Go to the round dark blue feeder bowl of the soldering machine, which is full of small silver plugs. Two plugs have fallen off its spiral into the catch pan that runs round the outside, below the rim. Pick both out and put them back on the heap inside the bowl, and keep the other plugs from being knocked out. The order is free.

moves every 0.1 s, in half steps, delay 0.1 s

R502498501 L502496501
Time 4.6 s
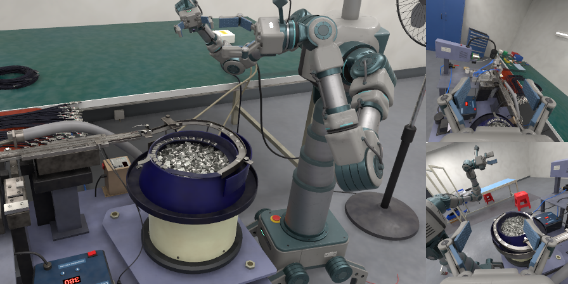C531 R493608621521508403405527482096e535660694 L509572491400507495493467594096e593635463

B500505506
B501517520
L506500494 B502533537
L509504478 B502547551
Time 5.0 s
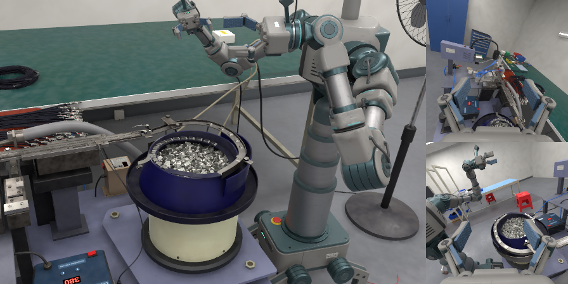C531 R492609617524507403406527479096e533660689 L511571488401507492490468594096e597635459

B501553558
B501552558
B501543550
R499498516 B501529535
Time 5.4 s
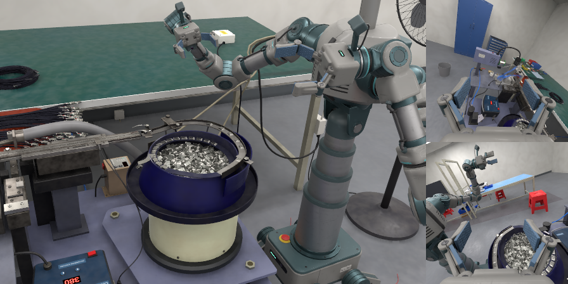C531 R500608567541509409411527462096e525659653 L542573443404507474474467590096e628636438

B500511517
hold
hold
hold
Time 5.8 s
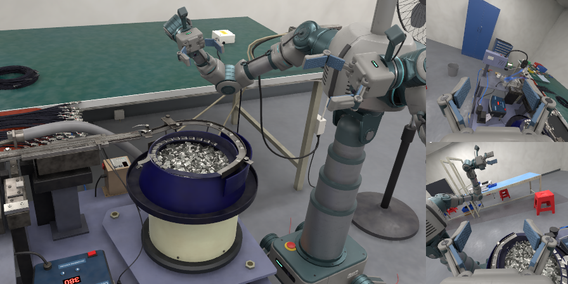C531 R501608559545508411413527458096e524660641 L550572437405507470470467589096e636634431

hold
hold
R512492484
hold
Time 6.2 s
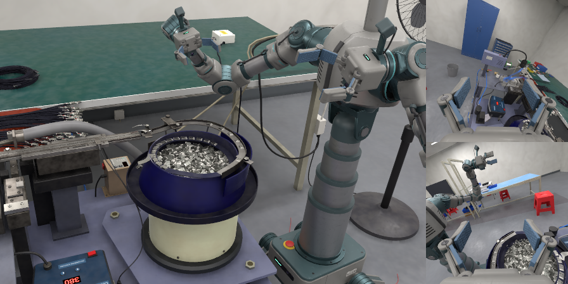C531 R501609560545508411413527458096e523660641 L548572439405507470469468590096e637635432

hold
hold
R486506503508500495500 B500500500
R472514499518502490500
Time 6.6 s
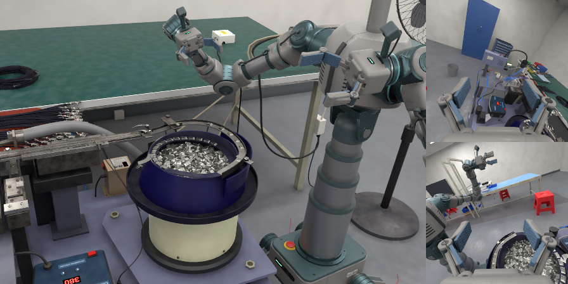C531 R501609559545508411413528459096e523659640 L549572437405507470470467589096e638635431

R464518494525504487500
R460522492528504485500 L503498499
R462522493531506484500
R464522494534508484495
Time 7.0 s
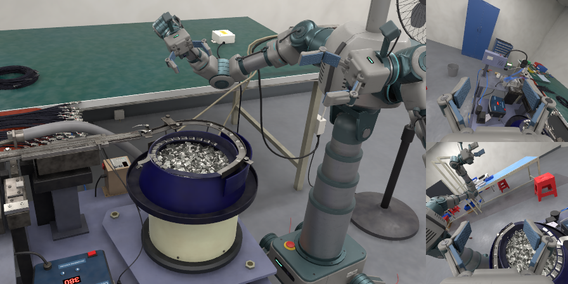C531 R492614557545520413416544467096e519653640 L549572437405507470469467589096e638635431

R465520495533510485500
R468520494533512485492
R470520495533512485500
R470520495532512487495
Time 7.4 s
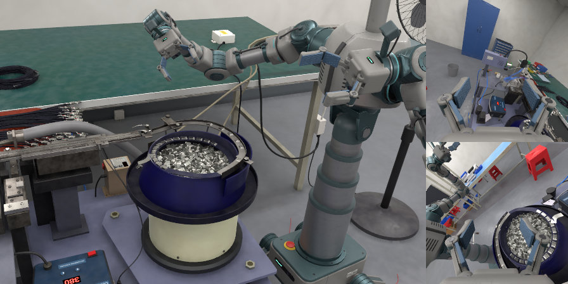C531 R485619556542537417421560486086e514645640 L549572437405507470469467589096e638635431

R470520495532514487500
R473520495530516486495
R474520496530516486500
R476520497531516489496
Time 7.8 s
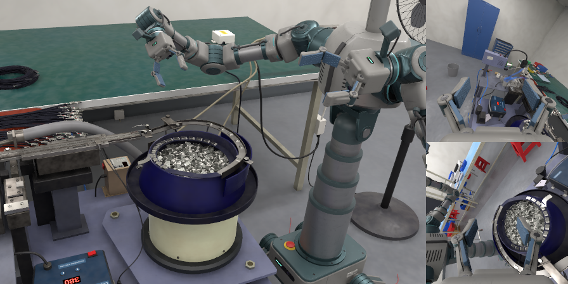C531 R479623555540549422428569506075e511639638 L549572437405507470469467589096e638635431

R476518497531518489500
R476520497530520490496
R478522498530520490500
R481522497530520490495
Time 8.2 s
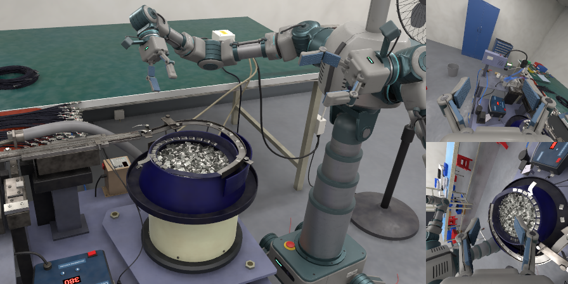C531 R472629553535564432438570535067e508634635 L549572437405507470469467589096e638635431

R479522496529522492500
R478522498529522492496
R479522499529524492500
R482524498528524494495
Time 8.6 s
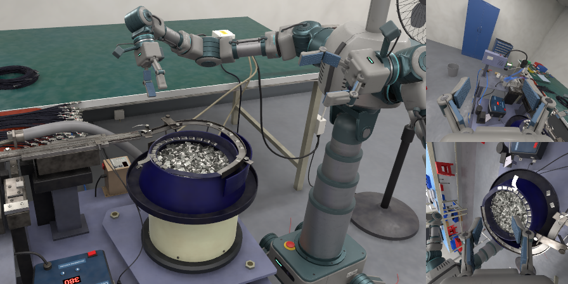C531 R467634553531575441449565556057e506629631 L549572437405507470469467589096e638635431

R482526498527524495500
R482524498527524495496
R484526499525526497500
R484526499525528497495
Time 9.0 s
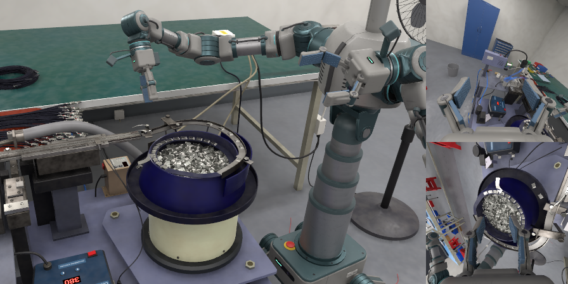C531 R463641552525584452464554576048e504626627 L549572437405507470469467589096e638635431

R484528499524528499500
R486530500524528499495
R487530499523528500500
R487532499523528500495
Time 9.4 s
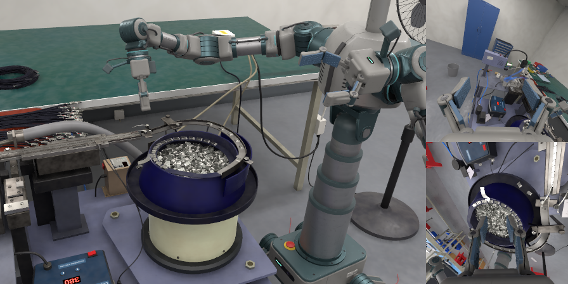C531 R459649552517593466486536592038e504625623 L549572437405507470469467589096e638635431

R487534501524528503500
R490536501524528503496
R490536501521530504500
R490538501520530506500
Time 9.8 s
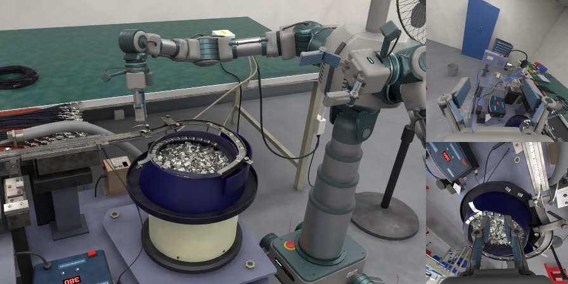C531 R456657551511598481506519598028e503625618 L549572437405507470469467589096e638635431

R492540502520528506500
R494542501519528507500e502516471
R496542502516526508500
R496544502515522507500
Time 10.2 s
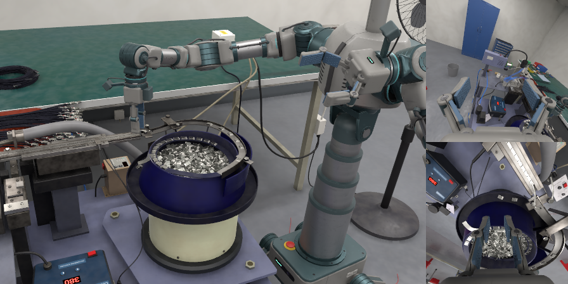C531 R454667551503600494527505596028e504627614 L549572437405507470469467589096e638635431

R496556502510514504500
R499568502505506503500
R499566502
R499556502
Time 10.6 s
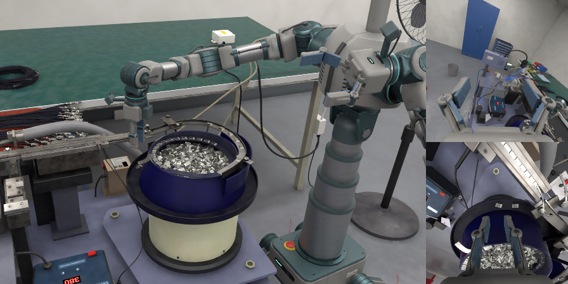C531 R453678551501600500535500594028e505632611 L549572437405507470469467589096e638635431

R501542503
R503528502
R503514502
hold
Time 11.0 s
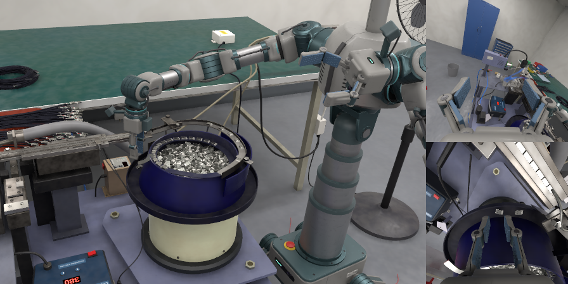C531 R453689551500600500535500594028e506636611 L549572437405507470469467589096e638635431

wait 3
R501494503
R502494504
R502494504
hold
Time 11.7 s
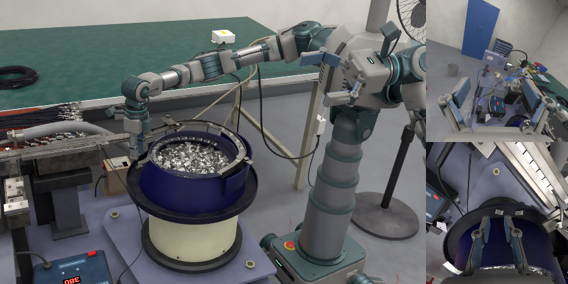C531 R453689551500600500535500594028e506636611 L549572437405507470469467589096e638635431

hold
hold
R504520505498502499500
R506540509
R506546509497502501500
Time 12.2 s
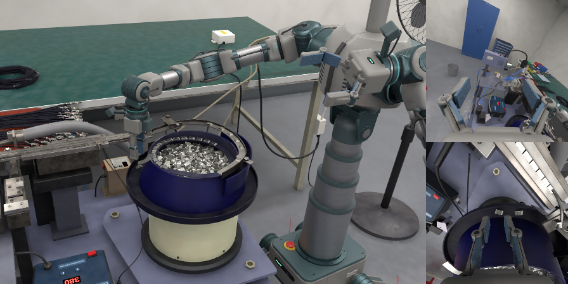C531 R453689551500600500535500594028e507637611 L549572437405507470469467589096e638635431

R504538505
R502530504
R503520502
R503508502
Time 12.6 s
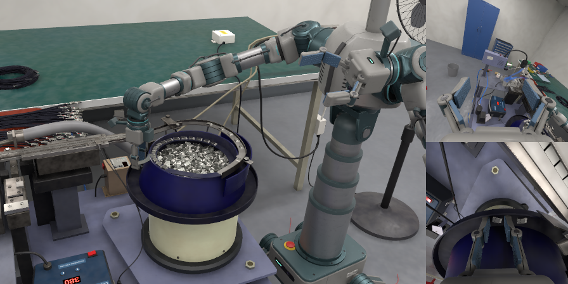C531 R454700553500600499537501593028e508641612 L549572437405507470469467589096e638635431

R503506502
hold
R502506501500500500487
hold
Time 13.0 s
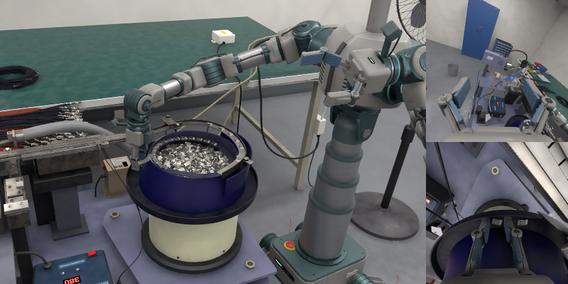C531 R454700553500600499537501593028e508641612 L549572437405507470469467589096e638635431

hold
hold
R503504499
R502496501
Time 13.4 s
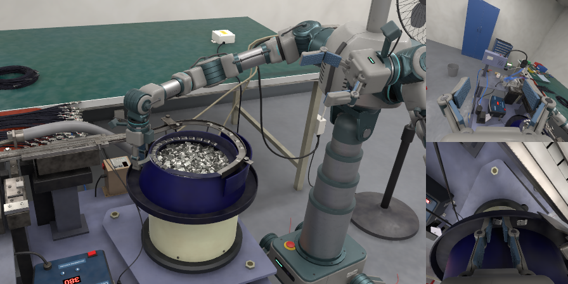C531 R454700553500600499537501593020e508641612 L549572437405507470469467589096e638635431

R502486501
R501468503
R501454503
R498450503
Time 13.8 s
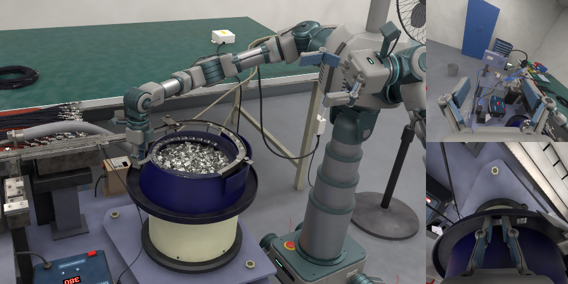C531 R454698553500600499537501593019e508640612 L549572437405507470469467589096e638635431

R498456503
R499472502
hold
R503498502
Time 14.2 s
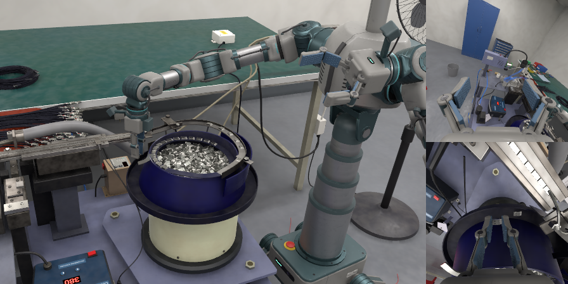C531 R453689553500600499536501593019e506637613 L549572437405507470469467589096e638635431

hold
R502494504
R502474501
R504448500
R517426499
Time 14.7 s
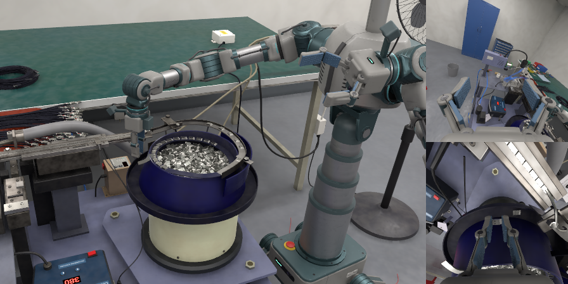C531 R453687553500600499537501593019e506636614 L549572437405507470469467589096e638635431

R532416494
R552426488
R571444481e496486510
R584472475e497486512
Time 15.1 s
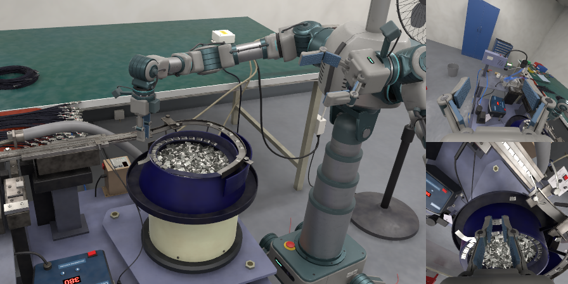C531 R460671551499600498536502593019e505632616 L549572437405507470469467589096e638635431

R588498473e499492509
R580522477
R567542483
R545552488
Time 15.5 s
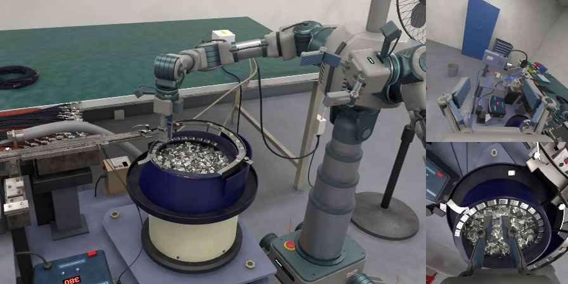C531 R477670545499600499536501593019e505631619 L549572437405507470469467589096e638635431

R526554493
R514548497
R506538501
R502526504
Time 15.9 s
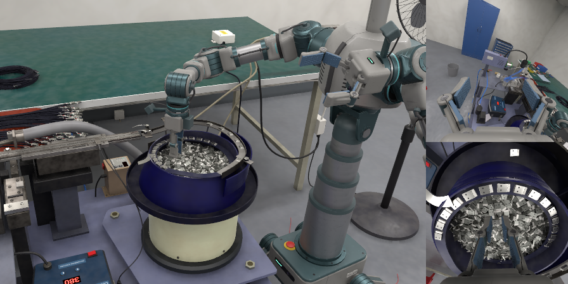C531 R484682543500600499537501593019e507637619 L549572437405507470469467589096e638635431

R502516504
R501508503
R501502503
hold
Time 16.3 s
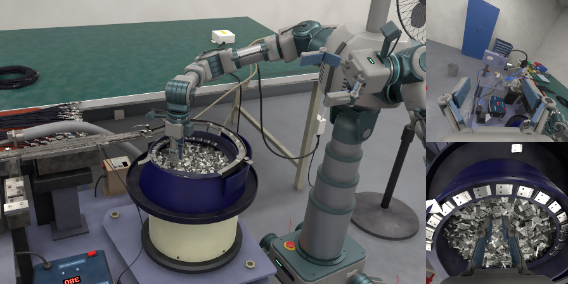C531 R484686543500600499536501593019e507639620 L549572437405507470469467589096e638635431

hold
hold
hold
R501498503500500500510
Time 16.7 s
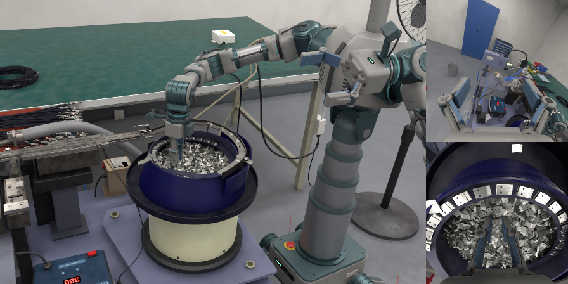C531 R484686543500600499536501593019e507639620 L549572437405507470469467589096e638635431

hold
hold
hold
R502496501
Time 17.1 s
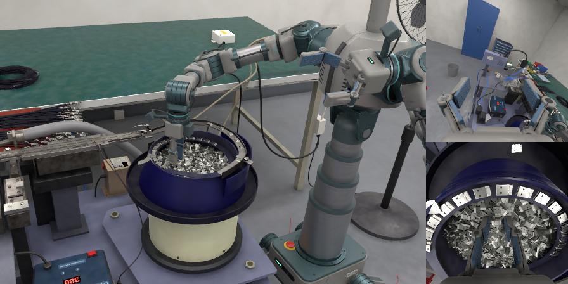C531 R484686543500600499536501593029e507639620 L549572437405507470469467589096e638635431

R501480503
R498460503499500502514
R487440509500502500500
R474428515501504498531
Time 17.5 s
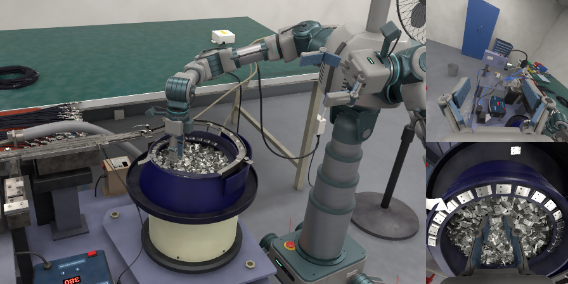C531 R484684543500600499536501593029e507637620 L549572437405507470469467589096e638635431

R452438524504506498500
R429458534504506498517
R419488539504506498500
R419516539506508499500
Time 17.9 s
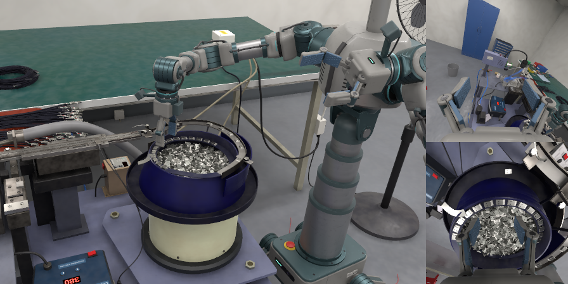C531 R474670548501600501540499592068e505630619 L549572437405507470469467589096e638635431

R432542533506506499500
R449560525504504500500
R469568516502504501500
R486562508
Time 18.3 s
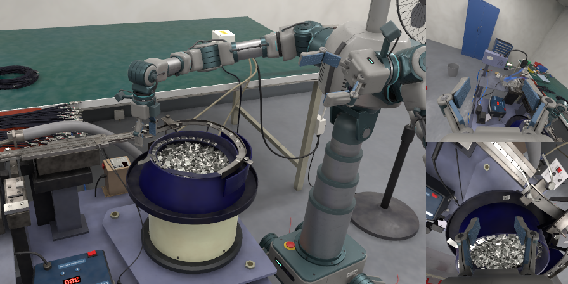C531 R458679554504600504544495590068e504630616 L549572437405507470469467589096e638635431

R497550505
R501534503
R502520501
hold
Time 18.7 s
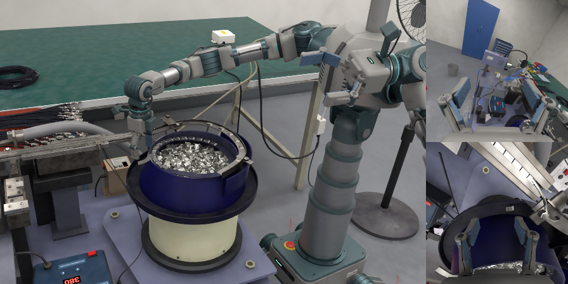C531 R456690555503600505545494589068e505634615 L549572437405507470469467589096e638635431

hold
hold
hold
R504516505
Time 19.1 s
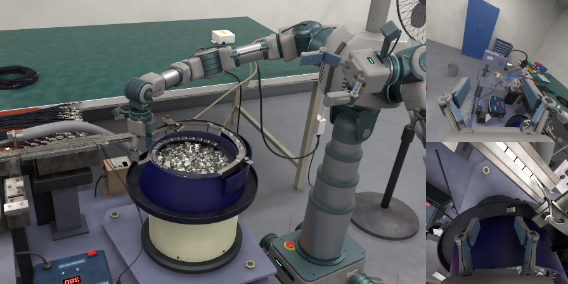C531 R456691555503600504545495589068e506634615 L549572437405507470469467589096e638635431

R507532507
R509534513
R507528516
R504522517
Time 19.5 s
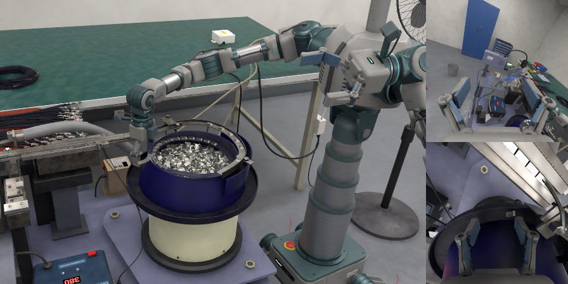C531 R457697557503600504545495589068e506637616 L549572437405507470469467589096e638635431

R504516517499502502500
R503512511495502504500
R501510506491500504500
R501504503493500503500
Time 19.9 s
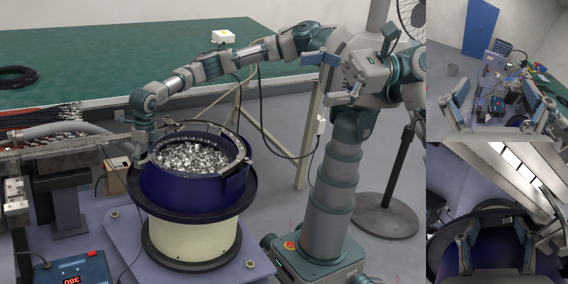C531 R458701559501600502546498589068e507639619 L549572437405507470469467589096e638635431

R500502504496500502480
hold
R498500503500498500463
R493504500499496502500
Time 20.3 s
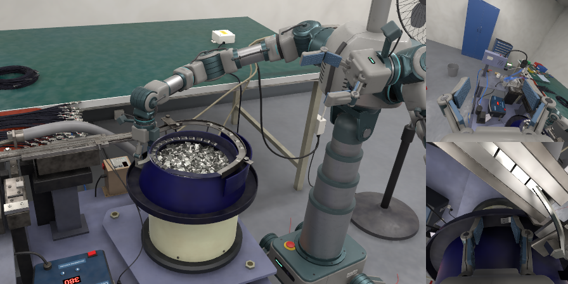C531 R458701560500600500546500589047e508639621 L550572437405506470470467590096e638635431

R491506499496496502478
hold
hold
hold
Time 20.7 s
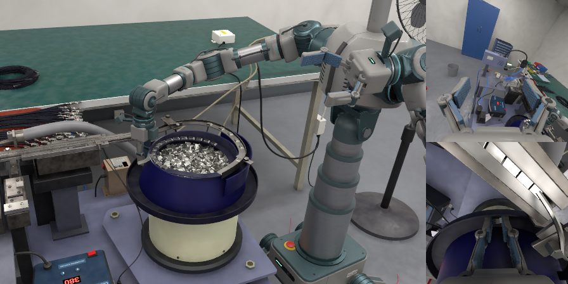C531 R457700559500600499544501590018e508639621 L550572437405507470470467589096e638635432

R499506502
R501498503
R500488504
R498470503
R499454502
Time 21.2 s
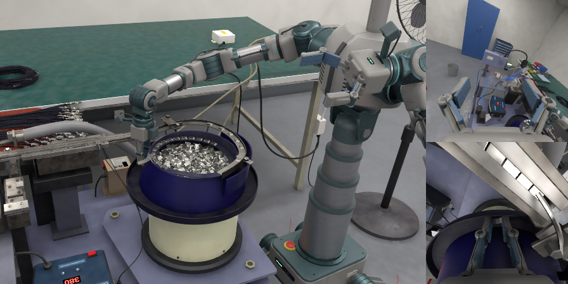C531 R456700559500600499544501590018e507639622 L549572437405507470469467589096e638635431

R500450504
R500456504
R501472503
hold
